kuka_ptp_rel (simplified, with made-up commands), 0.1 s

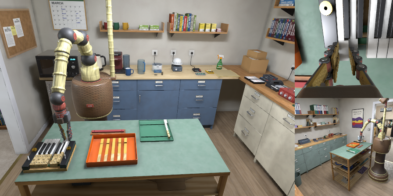R joints 9 33 37 78 8 31 -15, 642 -73 76, 4 7 -100, -1 -100 -7, 21. Torso joints 403. Base. Camera 1715 333 853, -90 10 -42, 10 99 2

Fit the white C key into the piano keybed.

PTP_REL {A1 -0.46, A2 0.07, A3 -0.04, A4 0.01, A5 -1.81, A6 0.00, A7 2.04}
GRIP(11.7)
